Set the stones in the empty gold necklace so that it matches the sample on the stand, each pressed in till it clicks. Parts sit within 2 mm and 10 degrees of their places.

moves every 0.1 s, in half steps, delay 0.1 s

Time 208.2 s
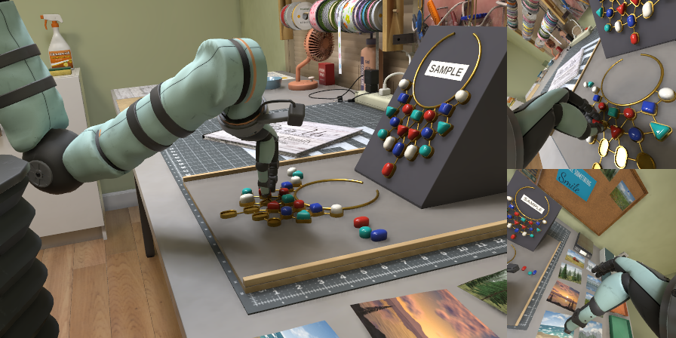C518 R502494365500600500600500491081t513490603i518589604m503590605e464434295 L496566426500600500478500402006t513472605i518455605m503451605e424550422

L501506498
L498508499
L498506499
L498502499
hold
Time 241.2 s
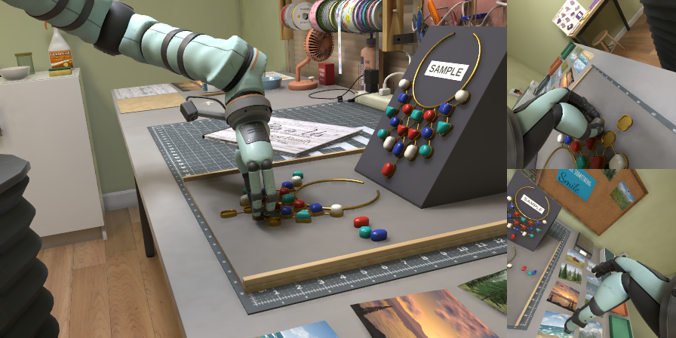C518 R502494365500600500600500491081t513490603i518589604m503590605e464434295 L492569414500600500469500595011t512472604i518449605m504449605e433508483

L499490497500498500500t500502500
L499488497500496500500
L499492497500496500500t500502500
hold
Lm500499500
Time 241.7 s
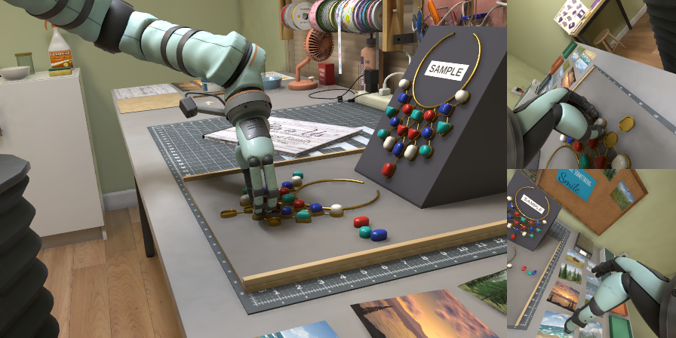C518 R502494365500600500600500491081t513490603i518589604m503590605e464434295 L493567414500600500467500595016t512475604i518446605m504446605e433507483

hold
Lt501497500i500503500m500503500
Lt501495500i500505500m500505500
hold
Lt500495500i500505500m500505500
Lt500496500i500505500m500505500
Lt500496500i500505500m500505500
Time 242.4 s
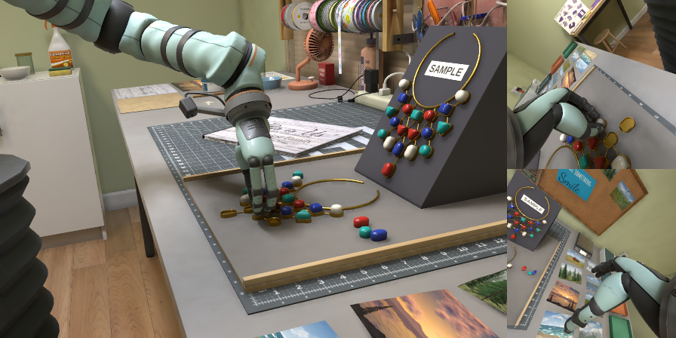C518 R502494365500600500600500491081t513490603i518589604m503590605e464434295 L493567414500600500467500594007t513471604i518451605m504451605e433507483

L498496499t500498499i500502499m500500499
L498496499t500494498i500503498m500501499
L498498499t500493497i499504498
L498506499m500502499
L496514498
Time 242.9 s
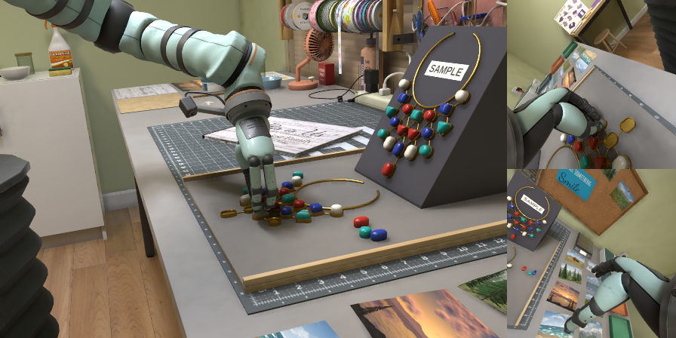C518 R502494365500600500600500491081t513490603i518589604m503590605e464434295 L493567414500600500467500594000t513467604i518455605m503453605e433507483

L498520499i500503499
L497524501
L499526502
L499524502t501495499
L499510502
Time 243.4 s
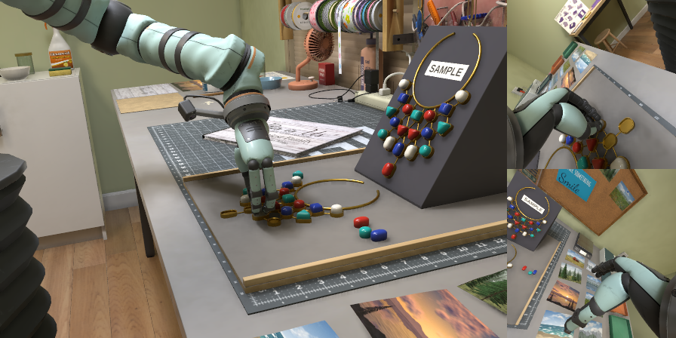C518 R501494365500600500600500491081t513490603i518589604m503590605e464434295 L492568414500600499467501594000t513468603i518456604m503454604e433508482

L499498502
L499496502
L497498501
L496498500501500498500
hold
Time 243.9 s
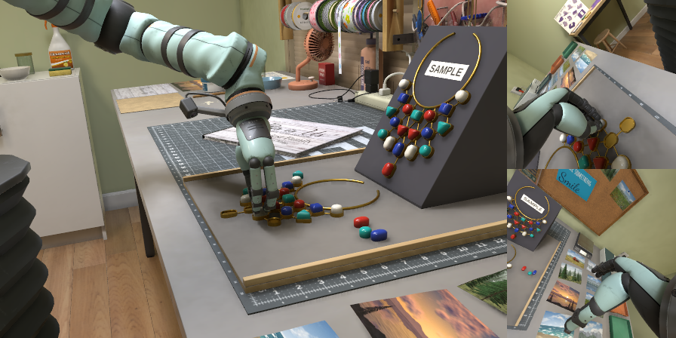C518 R502494365500600500600500491081t513490603i518589604m503590605e464434295 L493568414499600500467500595000t513466603i518455605m503453605e433507483

L498500499
hold
L498498499t500500499i500499500m500499500
Lt500506501i500494500m500495500
L498496499t500511501i500490500m500492500
L498492499t500511502i500489501m500492501
L498484499i500493501
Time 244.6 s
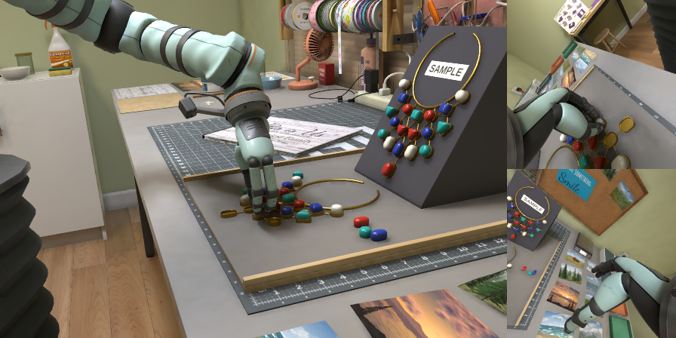C518 R502494365500600500600500491081t513490603i518589604m503590605e464434295 L492567414500600500467500595012t513473604i518448605m503447605e433507483

L498476499m500498500
L502472508500496500500t500501500
L507470520500492500500
L515476538500486500500
L523482558500480500500
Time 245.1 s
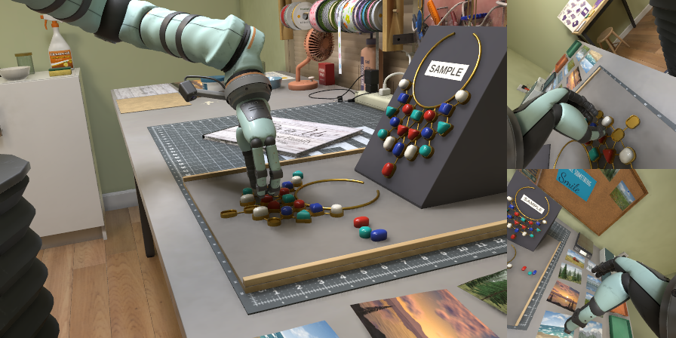C518 R502494365500600500600500491081t513490603i518589604m503590605e464434295 L494561418500600500463500593021t513478605i518444606m503444605e433503485

L530486574500476500500
L534490583500476500500
L535498586501478498500
L533504585501478498500
L530508574500478500500
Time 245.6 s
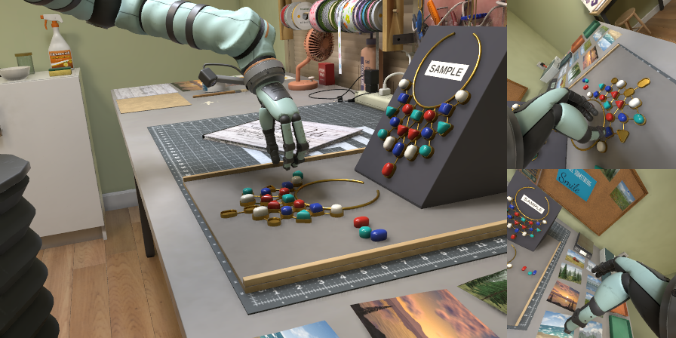C518 R502494365500600500600500491081t513490603i518589604m503590605e464434295 L503560440500600499444500583021t513478605i518444606m503444605e428496489

L524510559502478501500
L516506541503482499500
L510502524501488498500
L503500511
L499500502
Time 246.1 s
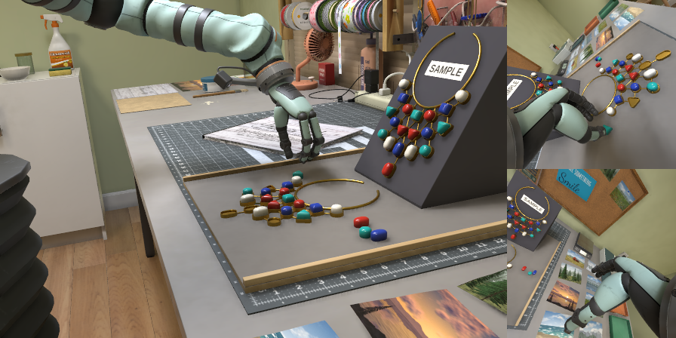C518 R502494365500600500600500491081t513490603i518589604m503590605e464434294 L509562453500600499431500573021t513478605i518444606m503444605e427497489

hold
hold
hold
L496520498502498501500
L494540499
L496530500
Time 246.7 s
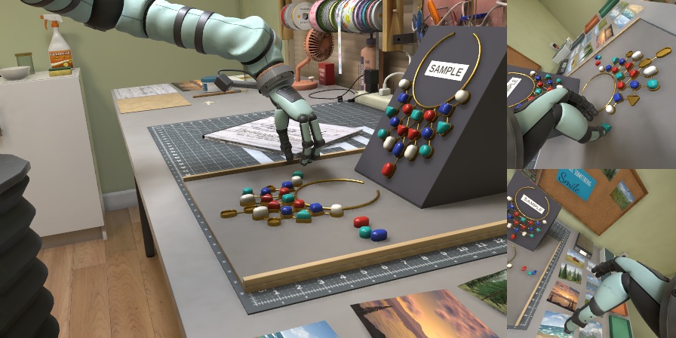C518 R502494365500600500600500491081t513490603i518589604m503590605e464434295 L509565453500600500431500572021t513478605i518444606m503444605e427498489

L498514499
hold
L496498498
hold
hold
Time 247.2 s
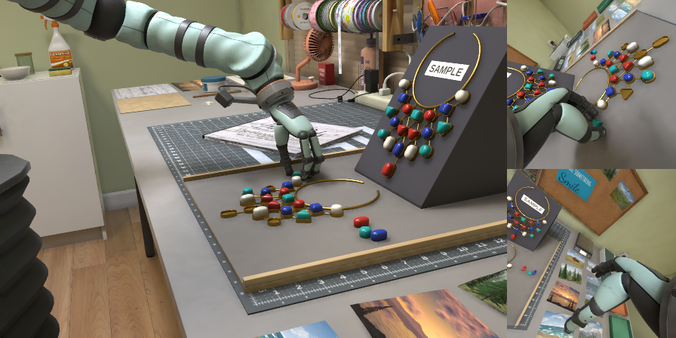C518 R502494365500600500600500491081t513490603i518589604m503590605e464434295 L509570453499600500431499572021t513478605i518444606m503444605e427502488

Lt500496500i500504500m500502500
Lt500494500i500506500m500505500
Li500507500
L498496499t500494499i500507499m500505500
Lt499495499i500507499m500505500
Lt499500500i500506500m500501500
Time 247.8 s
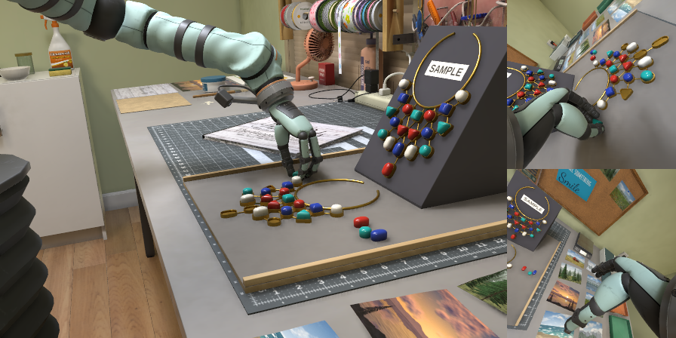C518 R502494365500600500600500491081t513490603i518589604m503590605e464434295 L509570453499600500431499572010t513472605i518450606m503449605e427502488

Lt500499500i500501500
Lt501495499i500502499m500501499
Lt501494498i500501498
L497494496i500502499m500503499
L497490496
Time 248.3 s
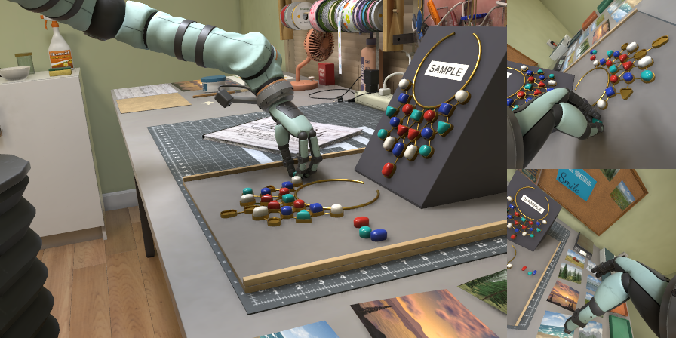C518 R502494365500600500600500491081t513490603i518589604m503590605e464434295 L509570453499600500431499572007t513471604i518453605m503450605e427501488

L498482499t500496499i499503499
L494474494
L473470474501498498500
L454472452
L442488443498496499500
